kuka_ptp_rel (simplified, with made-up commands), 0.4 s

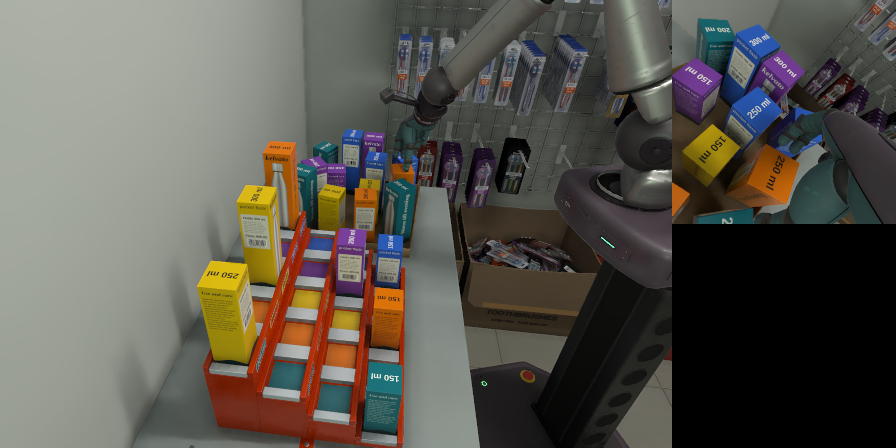R joints 37 30 -5 113 -57 24 110, 379 -350 200, 13 8 -99, -13 -99 -10, 71, tips 15 4 124, 24 90 126, 6 90 125, -10 40 66, -21 39 60. Torso joints 798. Base. Camera 731 596 721, -16 -80 -59, -98 18 1

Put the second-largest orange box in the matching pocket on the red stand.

PTP_REL {A1 -0.01, A2 0.73, A3 -1.09, A4 -0.08, A5 -0.87, A6 -1.56, A7 0.52}
GRIP(71.3)
